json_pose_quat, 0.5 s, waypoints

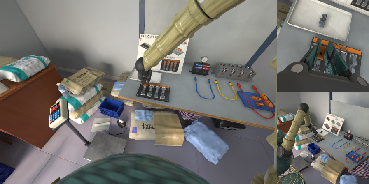R 726 103 67, 52 -1 -85, -3 -100 -1, 21. Head 13 45. Camera 130 18 545, 69 16 -70, 23 -97 0
{"arm": {"position": [0.726, 0.103, 0.067], "rotation": [0.001, -0.962, 0.015, -0.272], "gripper": 0.021}, "head": [0.232, 0.778]}

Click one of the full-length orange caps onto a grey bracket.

{"arm": {"position": [0.726, 0.103, 0.060], "gripper": 0.000}}
